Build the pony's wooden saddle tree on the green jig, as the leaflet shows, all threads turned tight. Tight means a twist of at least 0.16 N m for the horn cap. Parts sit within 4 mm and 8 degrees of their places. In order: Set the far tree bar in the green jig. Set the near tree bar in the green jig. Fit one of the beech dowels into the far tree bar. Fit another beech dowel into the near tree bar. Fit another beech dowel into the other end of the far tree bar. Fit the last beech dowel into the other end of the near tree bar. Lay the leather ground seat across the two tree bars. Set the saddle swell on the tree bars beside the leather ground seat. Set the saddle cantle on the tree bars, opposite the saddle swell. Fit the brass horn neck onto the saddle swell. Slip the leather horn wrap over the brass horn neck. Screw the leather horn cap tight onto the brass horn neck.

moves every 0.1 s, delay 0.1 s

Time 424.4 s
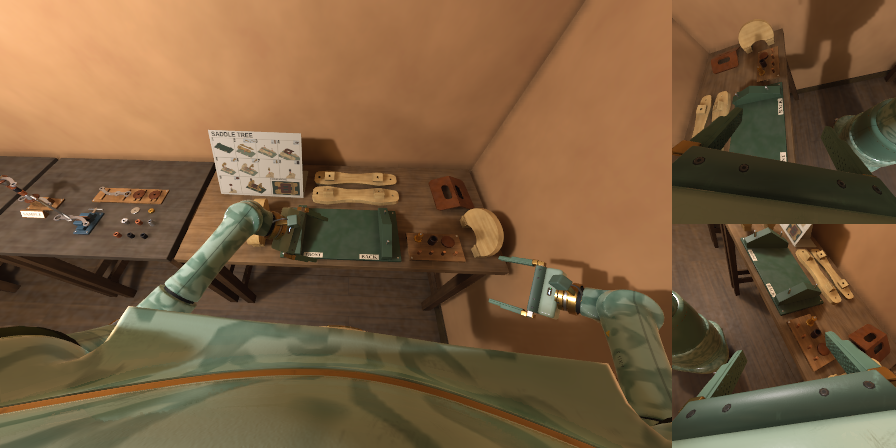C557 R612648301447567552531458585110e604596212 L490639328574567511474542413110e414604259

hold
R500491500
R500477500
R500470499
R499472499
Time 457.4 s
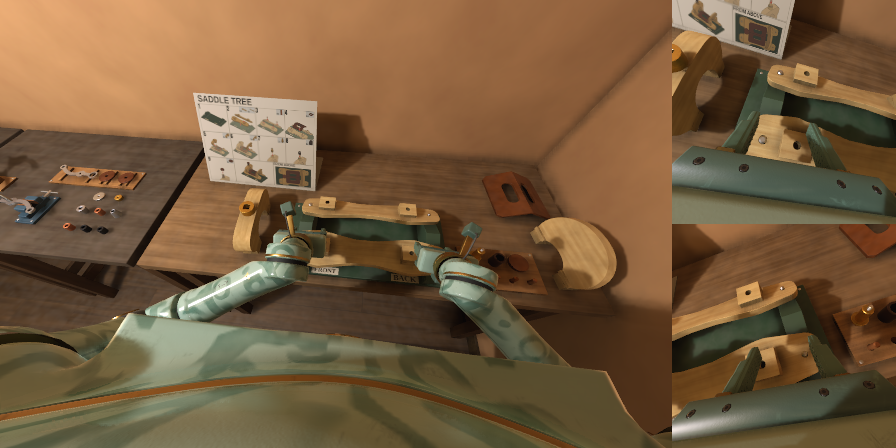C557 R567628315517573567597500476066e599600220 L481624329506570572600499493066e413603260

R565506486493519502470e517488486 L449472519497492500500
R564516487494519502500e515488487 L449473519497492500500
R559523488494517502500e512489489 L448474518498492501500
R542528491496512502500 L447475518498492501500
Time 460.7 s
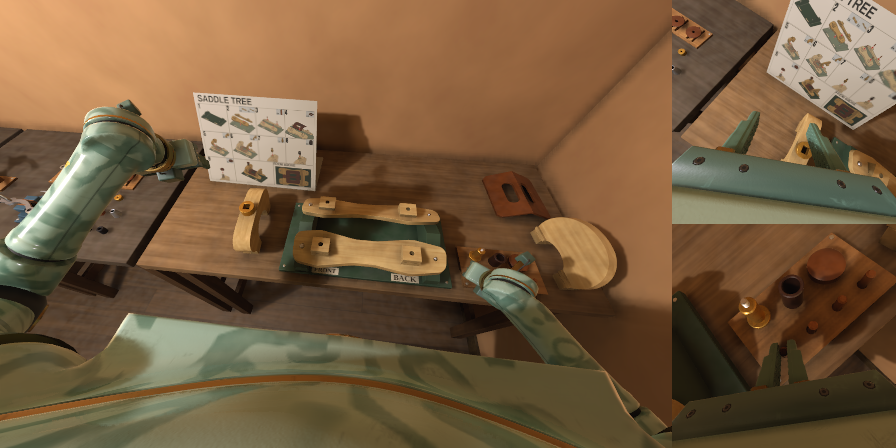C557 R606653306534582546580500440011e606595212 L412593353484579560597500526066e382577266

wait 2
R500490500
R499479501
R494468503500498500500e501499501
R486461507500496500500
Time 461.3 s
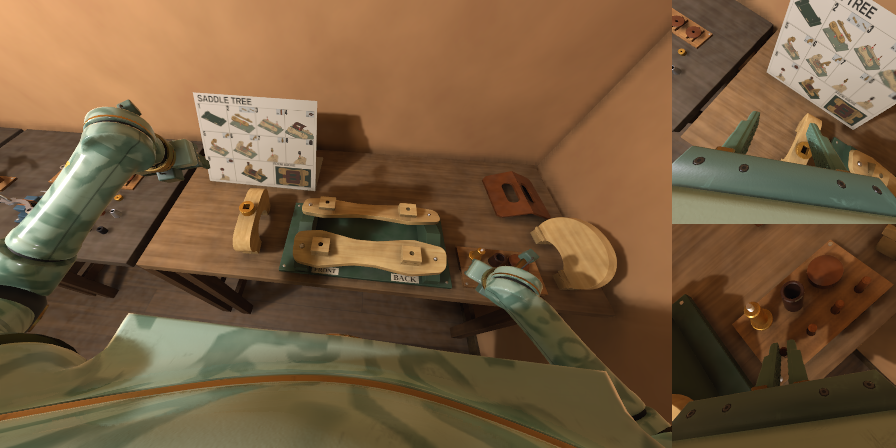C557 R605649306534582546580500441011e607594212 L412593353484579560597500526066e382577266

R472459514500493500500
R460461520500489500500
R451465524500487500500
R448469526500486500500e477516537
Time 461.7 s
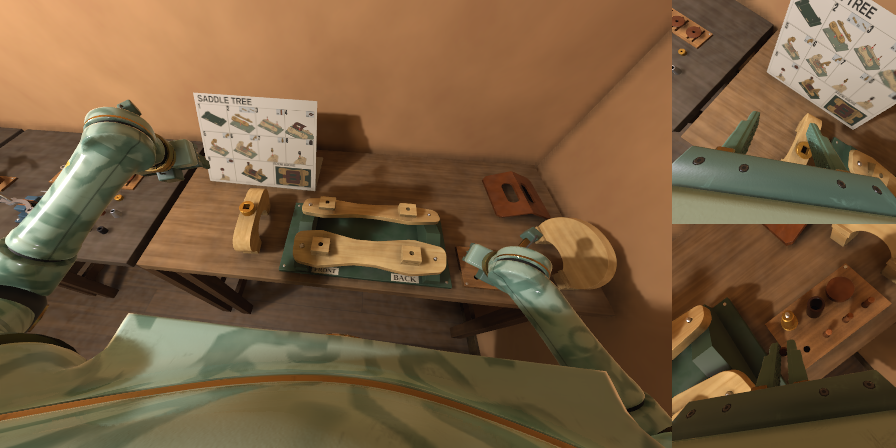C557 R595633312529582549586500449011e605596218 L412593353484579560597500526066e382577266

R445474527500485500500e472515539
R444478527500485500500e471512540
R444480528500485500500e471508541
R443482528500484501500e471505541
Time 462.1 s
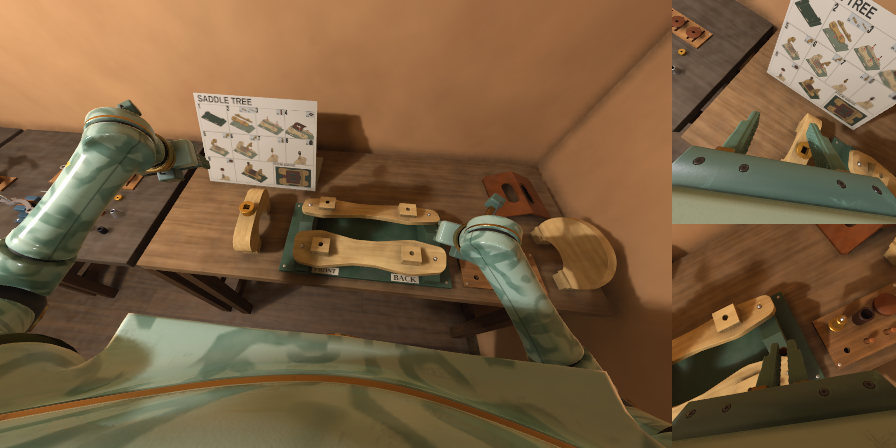C557 R572622323519582554595499468011e594602234 L412593353484579560597500526066e382577266

R442484528500484501500e471501540
R442486528501484501500e472497539
R441488527501484500500e473494537
R441491527500484500500e473491536
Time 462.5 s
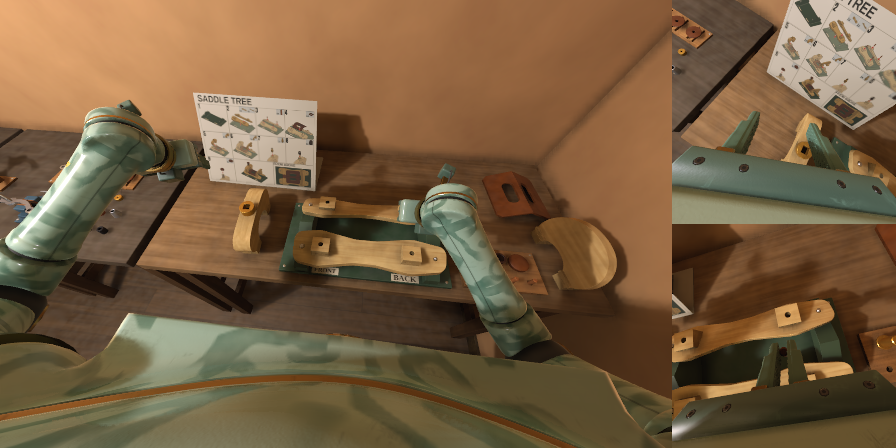C557 R548615335506582557599499490011e582603251 L412593353484579560597500526066e382577266

R441493527500484501500e474488535
R441496528500484501500e475485534
R441500528501483501500e475483532
R441504527501484501500
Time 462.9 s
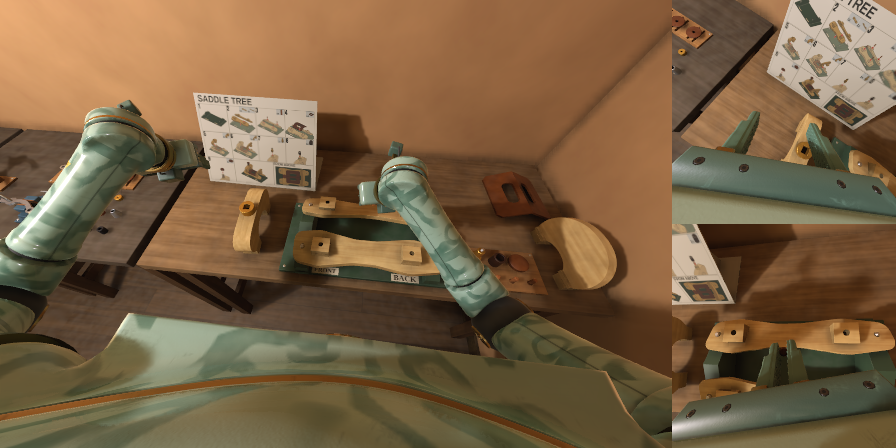C557 R524612347494583556599499513011e570598267 L412593353484579560597500526066e382577266

R443512526500484501500
R448519524500485501500
R464526517500490501500
R480528509501494501500
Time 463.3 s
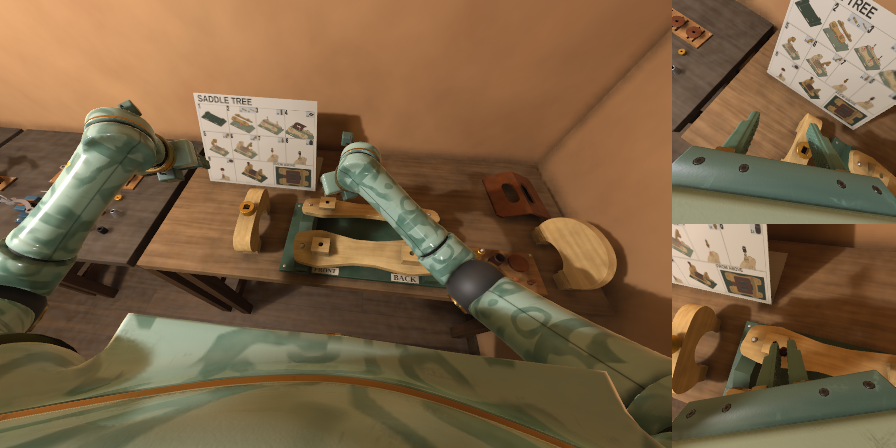C557 R500617358481583553594499535011e559590279 L412593353484579560597500526066e382578266

R493522503
R499512500
R501507500
R501505500
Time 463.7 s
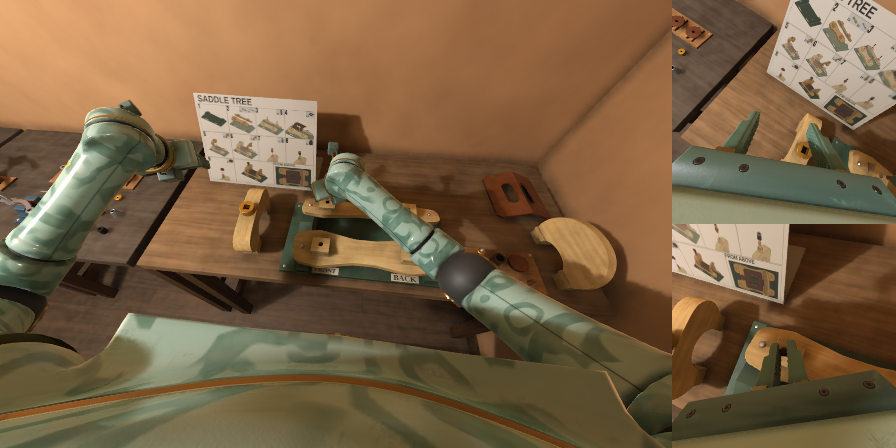C557 R494625361478582553592499540011e556588280 L412593353484579560597500526066e382577266

hold
R501501499
hold
hold
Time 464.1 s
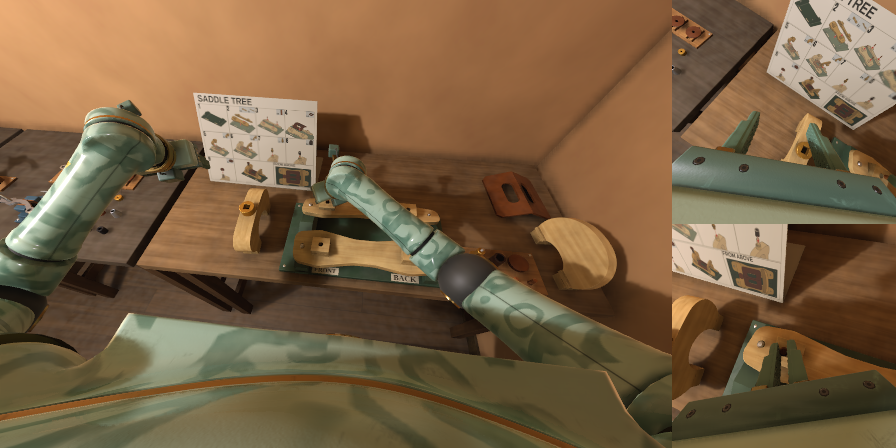C557 R495627361478582553592499540011e556589280 L412593353484579560597500526066e382577266

R500500500
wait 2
R500502499500500501500
R500504499
R500506499
R500506500499500500500
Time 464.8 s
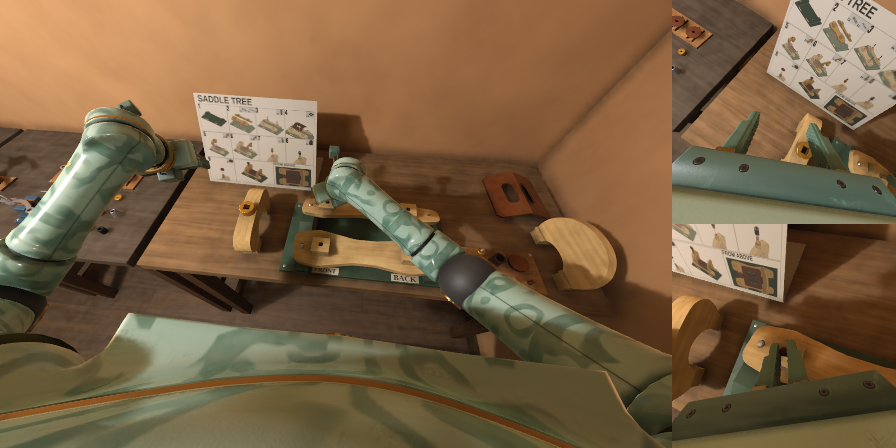C557 R495628361477582552592500540011e557589280 L412593353484579560597500526066e382577266

R500506500
R500505499
R500506499
R500508499
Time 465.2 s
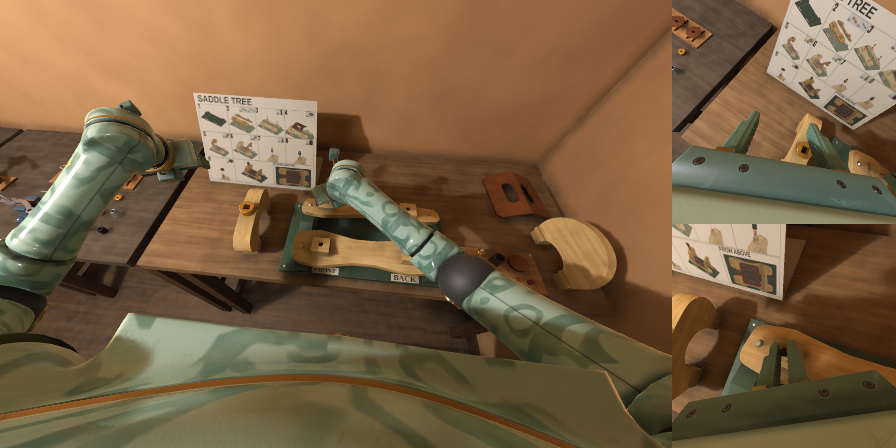C557 R494630361477582552592501540011e556589280 L412593353484579560597500526066e382577266

R500510499
R500512499
R500513499
R500515499
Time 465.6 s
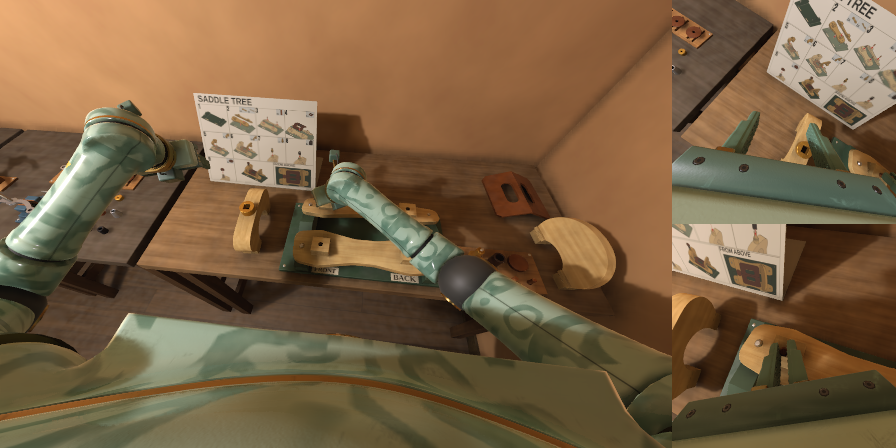C556 R494630361477582553592500540011e556589280 L412593354484579560597500526066e382578266

R500517499
R501518499
R501520499
R500500500499500500500
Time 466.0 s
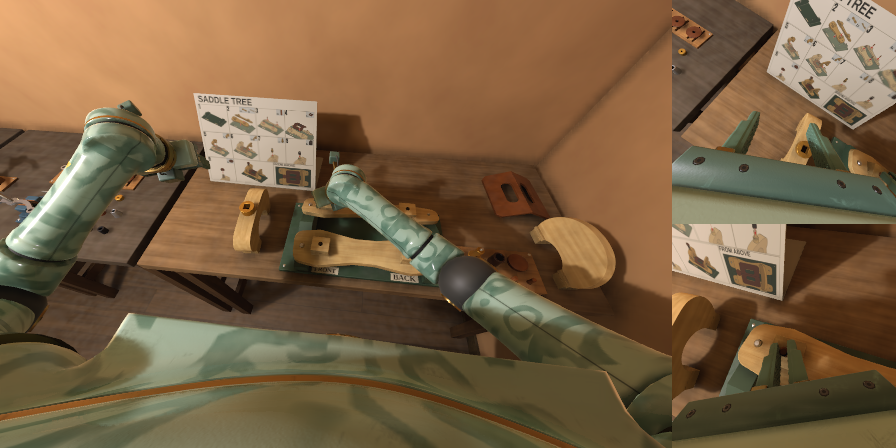C556 R494632361476581554592500540011e557589280 L412593354484579560597500526066e382578267

hold
hold
R500498500500500500500
hold
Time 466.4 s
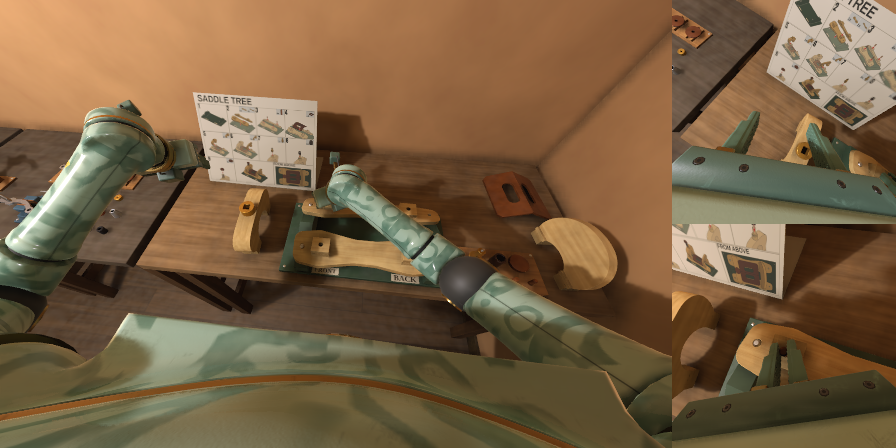C557 R495632360477582553592501540011e557589279 L412593353484579560597500526066e382577266

hold
R500499499499500499515
hold
hold
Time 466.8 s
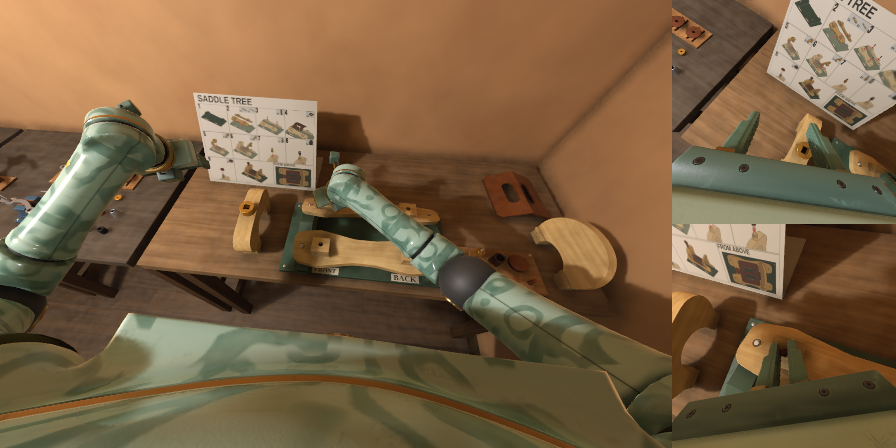C557 R494632361477582552592501540024e557589279 L412593353484579560597500526066e382577266

hold
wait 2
R500495500
R500490500
R500483500
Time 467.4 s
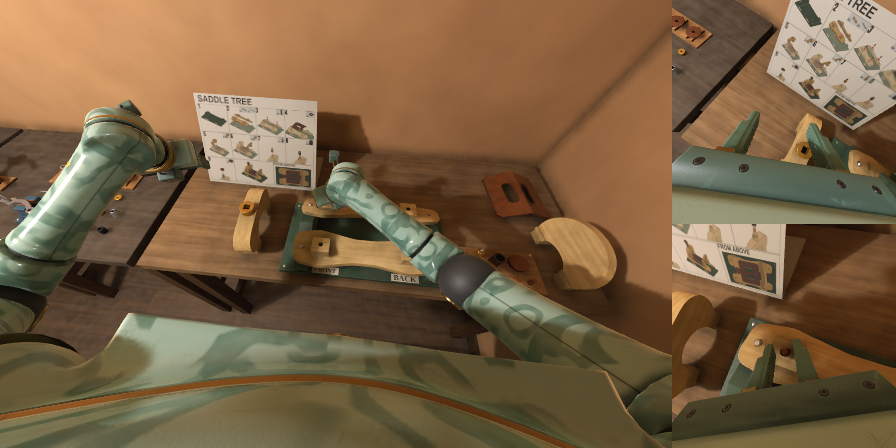C557 R495631361477582552592500540026e557589279 L412593353484579560597500526066e382577266

R500480500500500500504
R500484501500499500500
R500492502500499500473
R500501502
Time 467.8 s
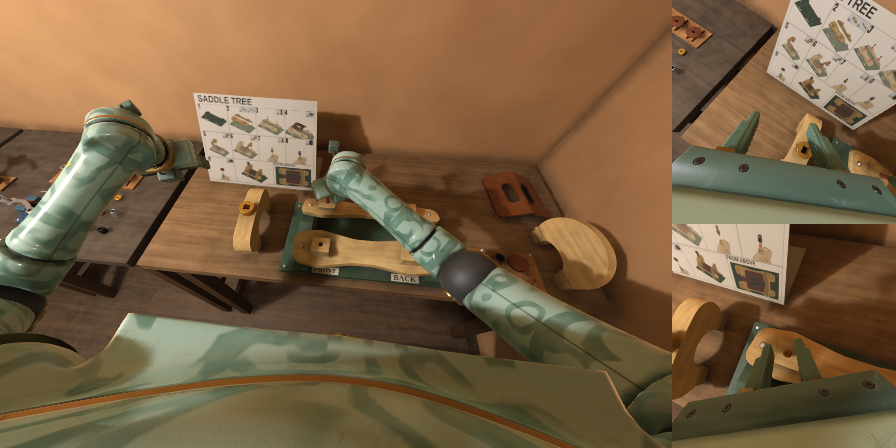C557 R494624361477582552591500541027e557588281 L412593353484579560597500526066e382577266

R500505501
R500505500
R500503499
hold
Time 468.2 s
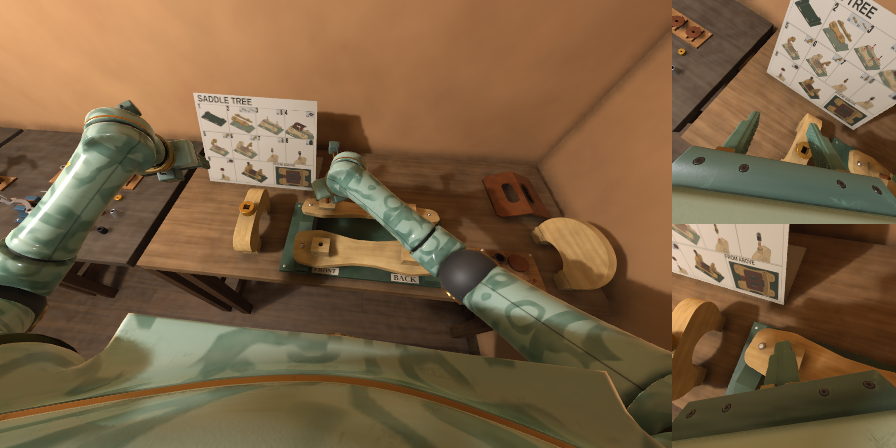C557 R494625362477582552591500541000e557587281 L412593353484579560597500526066e382577266

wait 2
R500501499
R500503499501500499500
R500505499
R499506500
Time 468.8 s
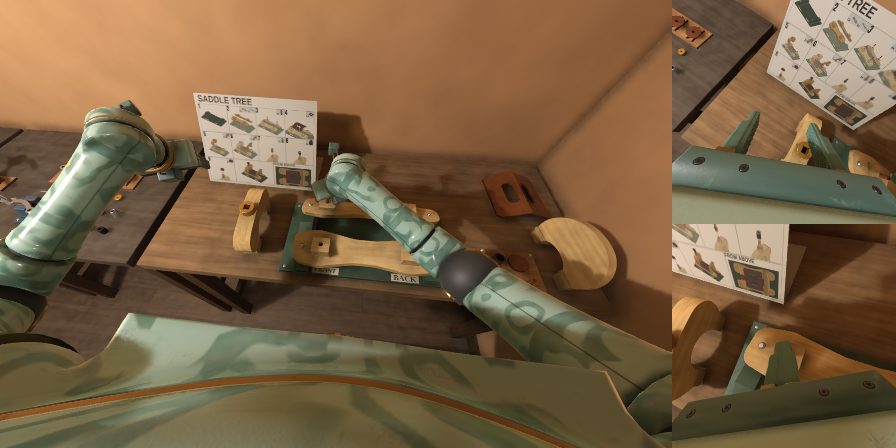C557 R494626361477582552591500541000e557588281 L412593353484579560597500526066e382577266

R500506500
R500505500
R500508499
R500510499
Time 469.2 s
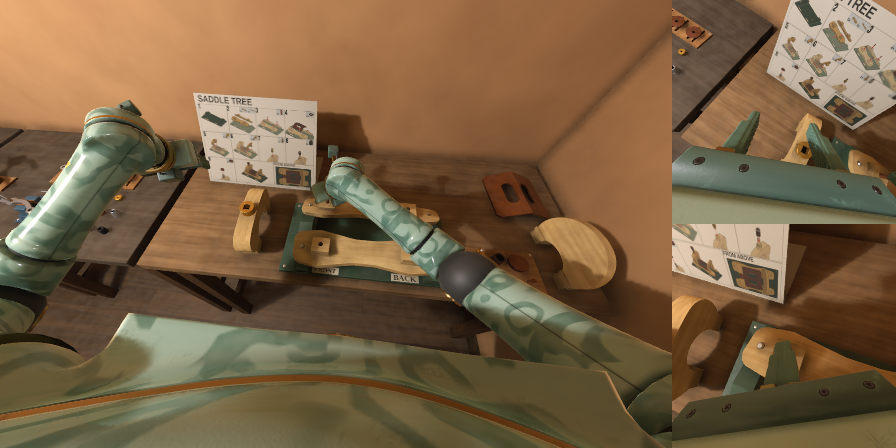C556 R494628362477582553591499541000e557588281 L412593353484579560597500526066e382578266

R500512499
R501515499
R501517499
R501520499
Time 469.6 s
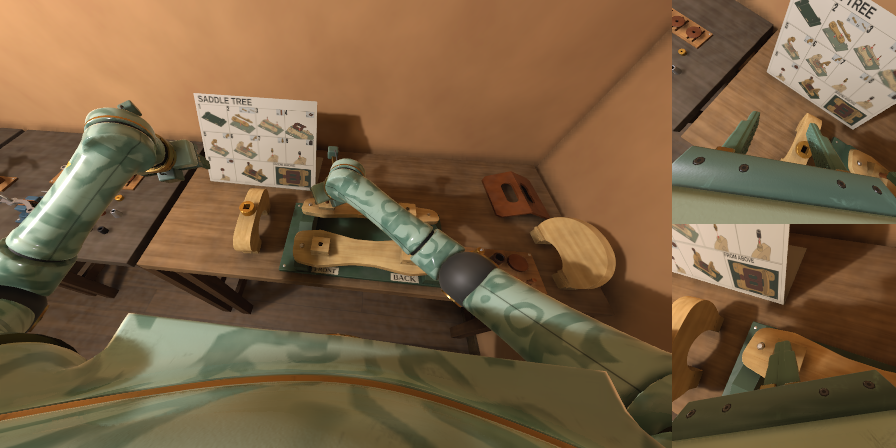C556 R494628362477581554591499541000e557588281 L412593354484579560597500526066e382578266

R502521499
R502522499
R502523499
R500501502500500500500
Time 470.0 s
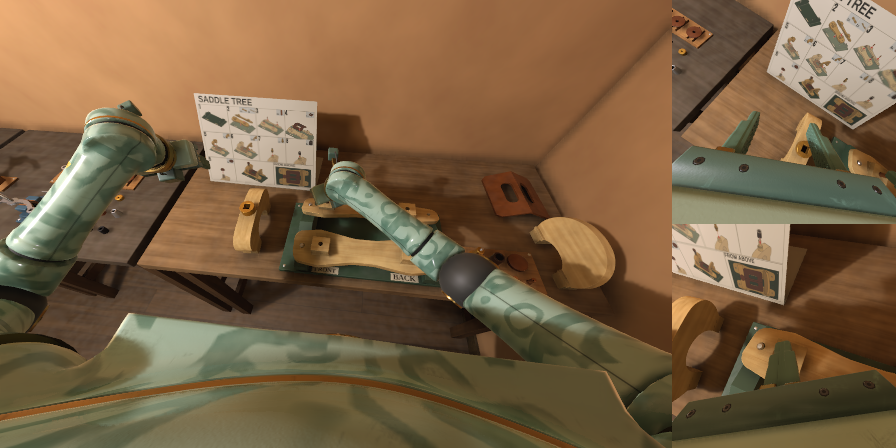C556 R494629363476580555591499541000e557588281 L412593354484578560597500526066e382578267

hold
R499502503499500500500
hold
hold
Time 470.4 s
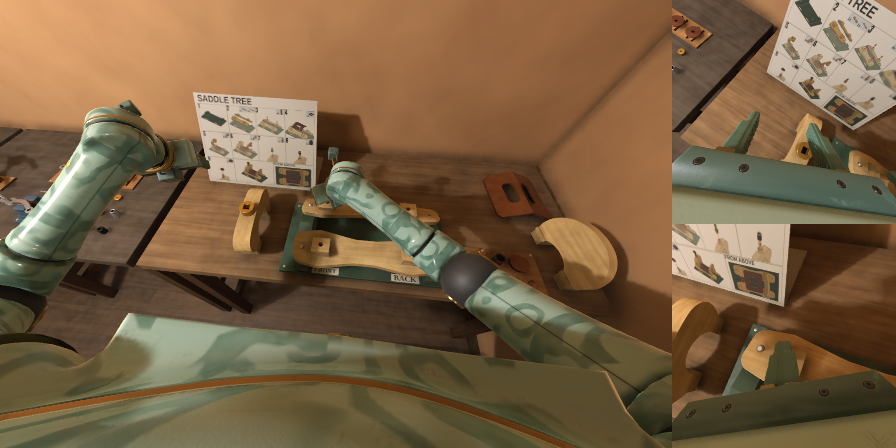C557 R494628362476580556591499541000e557588280 L412594353484579560597500526066e382577265

hold
R502491498
R506482496499501500500
R518477492500506500500
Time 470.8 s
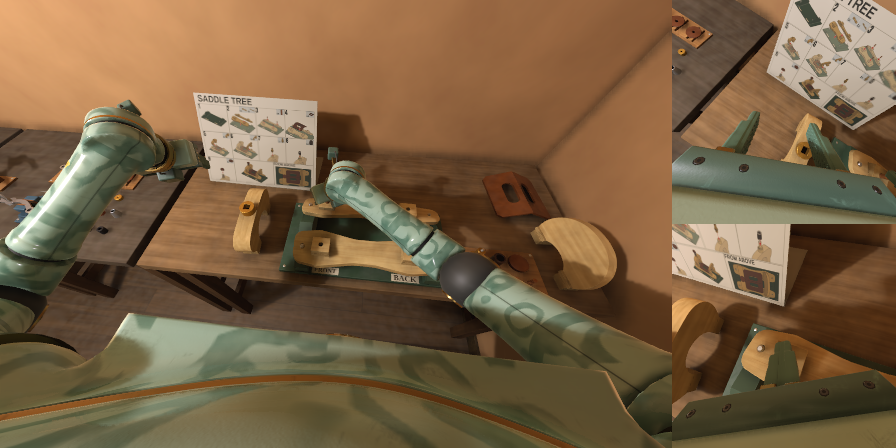C557 R494628362476580555591499541000e557588280 L412593353484579560597500526066e382577266

R533479486500510500500
R548485479499514500500e525517479
R557491476499517500500e526520473
R561496474499519499500e527519469
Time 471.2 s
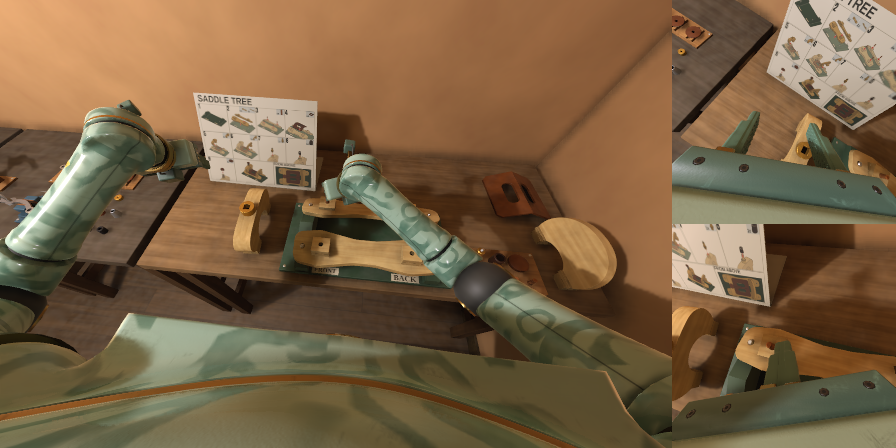C557 R506619357483580557596499529000e565592276 L412594353484579560597500526066e382577266

R562499473499519499500e526517468
R562501473499519500500
R562503473499519500500
R563505473499519499500
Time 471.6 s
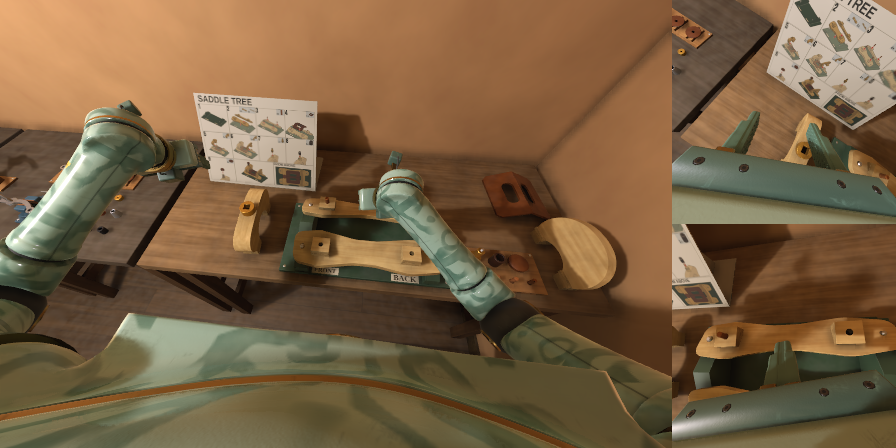C557 R531618346498581559600500503000e576600262 L412594353484579560597500526066e382578266

R562506472499519499536
R562507472499519500500e522506464
R561508472499519500500e521504463
R562510472499520499500e522500464
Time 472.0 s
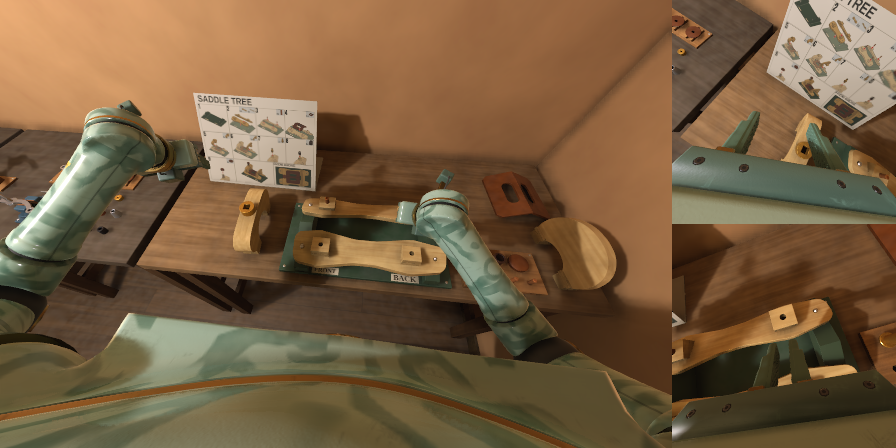C557 R556620334514581557597500477030e587603248 L412594353484579560597500526066e382578266

R562511472499519499500e523496465
R561512472499519500500
R560513471499519500500
R560515471500519500500
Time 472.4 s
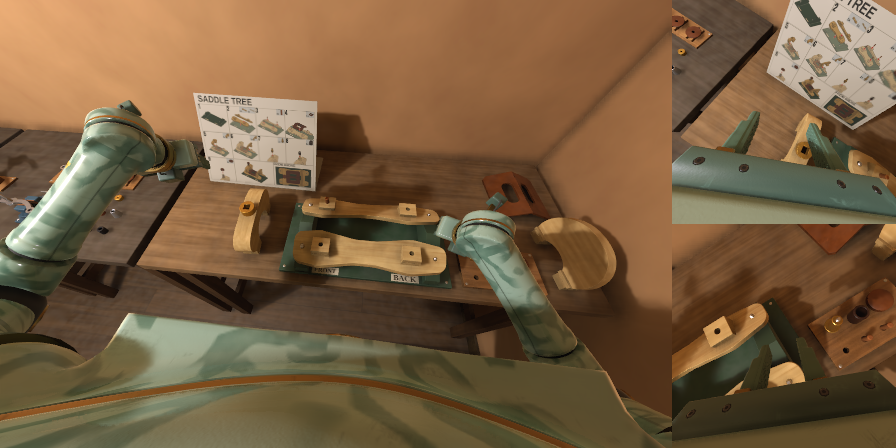C557 R581625322528582550588500452036e597601233 L412594353484579560597500526066e382578266

R559517472500518500500
R557520473499517500500e515489471
R554524474499517500500
R540526480499513499500
